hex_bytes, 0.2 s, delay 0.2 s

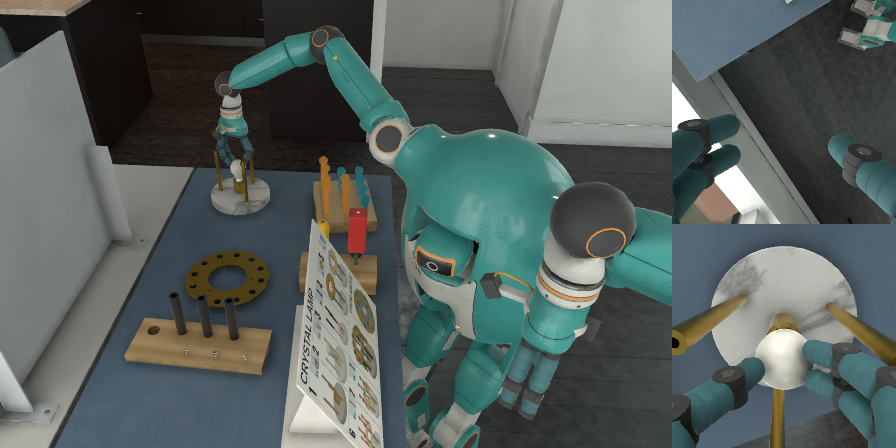R -282 795 1365, 0 100 1, -91 -1 42, 26, tips 0 -22 145, 12 20 146, -12 22 146. L 240 521 390, 0 100 0, 58 1 82, 60, tips 0 39 145, 12 -38 146, -12 -38 146. Base. Camera 933, 1 60 80, 100 -2 0

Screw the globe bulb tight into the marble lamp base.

7FE8018067F680FD4FE90800800800800800800800800800800800800800800800855800800800800800800800800800800800800
